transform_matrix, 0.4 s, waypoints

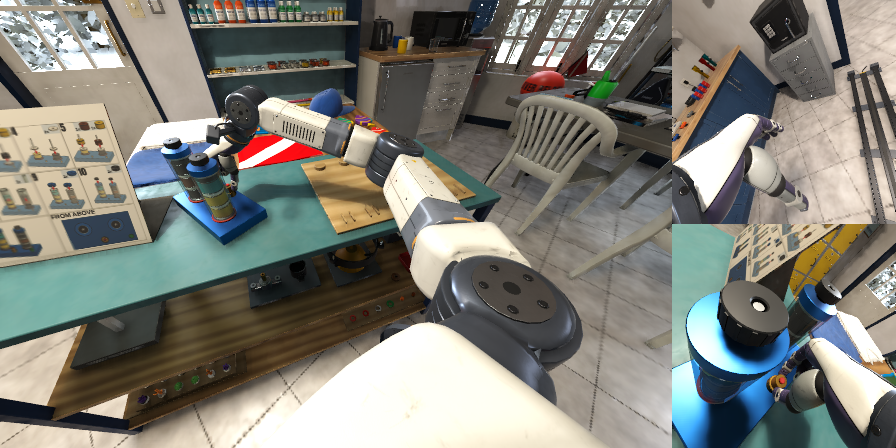R 669 -208 63, -3 6 -100, 87 50 0, 8, tips 14 31 124, 16 62 126, 7 45 69, -10 41 62, -22 40 56. L 101 731 167, 0 0 -100, 12 -99 0, 96, tips 15 12 123, 21 -106 124, 4 -106 125, -13 -107 122, -28 -104 102. Base. Head -45 44. Camera 109 -58 405, 51 -51 -69, -71 -71 0
right matrix: -0.500 0.865 -0.034 0.669 0.863 0.501 0.058 -0.208 0.067 0.000 -0.998 0.063; gripper: 0.008; thumb: 0.014 0.031 0.124; index: 0.016 0.062 0.126; middle: 0.007 0.045 0.069; ring: -0.010 0.041 0.062; little: -0.022 0.040 0.056
left matrix: 0.992 0.124 -0.005 0.101 0.124 -0.992 -0.001 0.731 -0.005 0.000 -1.000 0.167; gripper: 0.096; thumb: 0.015 0.012 0.123; index: 0.021 -0.106 0.124; middle: 0.004 -0.106 0.125; ring: -0.013 -0.107 0.122; little: -0.028 -0.104 0.102
base: 0.000 0.000 0.000
head: -0.783 0.768

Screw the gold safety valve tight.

right matrix: -0.487 0.873 -0.035 0.668 0.870 0.488 0.064 -0.208 0.073 0.001 -0.997 0.064; gripper: 0.014; thumb: 0.013 0.026 0.123; index: 0.017 0.067 0.125; middle: 0.007 0.045 0.068; little: -0.021 0.040 0.056
left matrix: 0.992 0.124 -0.004 0.100 0.124 -0.992 -0.001 0.731 -0.004 0.000 -1.000 0.166
base: 0.000 -0.001 0.000
head: -0.780 0.768
